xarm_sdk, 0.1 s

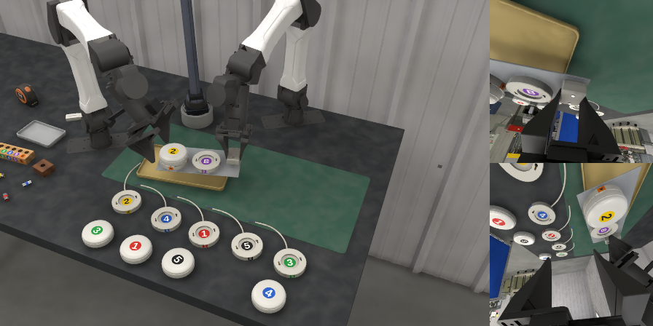R 332 -130 169, 29 52 -80, -87 50 1, 75. L 288 66 78, 45 -17 -88, 31 95 -3, 34. Camera 1273 -105 944, -73 15 -67, 20 98 0
right.set_servo_cartesian([331.6, -129.6, 169.3, 179.4, 36.9, -120.3])
right.set_gripper_position(850)
left.set_servo_cartesian([288.4, 66.4, 78.5, -178.0, 28.6, 162.9])
left.set_gripper_position(380)

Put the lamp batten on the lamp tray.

right.set_servo_cartesian([333.1, -169.0, 179.1, 179.7, 37.0, -126.7])
left.set_servo_cartesian([259.9, 44.2, 69.9, -177.9, 29.0, 159.0])
left.set_gripper_position(267)
